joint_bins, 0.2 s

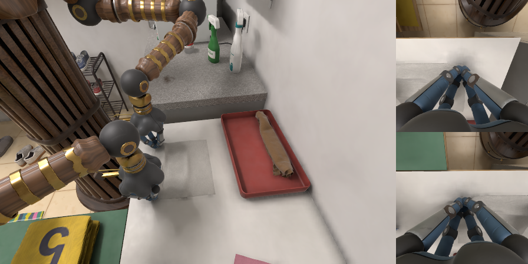R joints 60 82 -99 120 78 -86 -8, 574 -261 842, 0 0 -100, 34 94 0, 0, tips 0 -9 183, 10 0 182, 1 9 184, -8 0 183. L joints 18 89 -103 119 82 -80 81, 482 -62 843, 0 1 -100, -94 35 0, 0, tips 0 8 183, 10 0 183, 0 -9 181, -10 0 184. Torso joints 252. Base. Camera 834 -445 1419, -26 62 -74, 94 33 -5

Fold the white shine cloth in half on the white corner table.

128 129 130 129 130 127 128 0 128 128 128 128 128 128 128 128 128 128 128 128 129 129 130 129 130 127 128 0 128 128 128 128 128 128 128 128 128 128 128 128 128 128 128 128
